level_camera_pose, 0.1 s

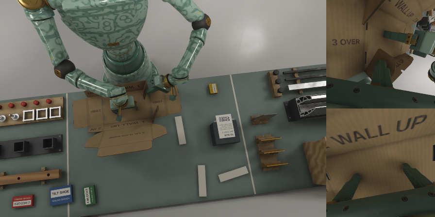R -199 1145 284, 1 100 -8, -98 0 -18, 100. L -80 1103 370, -76 63 -18, -64 -76 3, 0. Base. Camera 1160, 0 97 25, 100 0 0
R450786321501600492402500482100 L480776342424563482436424503000 B500500500

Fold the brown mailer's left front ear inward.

R450788321502600493402501482100 L481776343425563480435424503000
